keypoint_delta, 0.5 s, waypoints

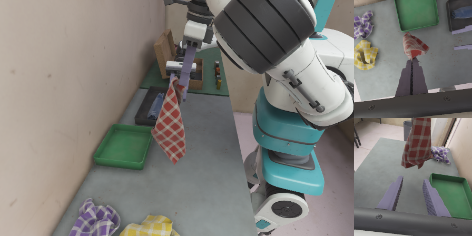R 19 409 715, -9 50 -86, -99 0 11, 47. L 31 254 543, -16 99 2, 17 1 99, 2. Base. Camera 624, 2 58 81, 100 -4 0

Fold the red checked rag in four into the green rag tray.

R494494492504500499495500500 L502506499495499496508501505 B500500500
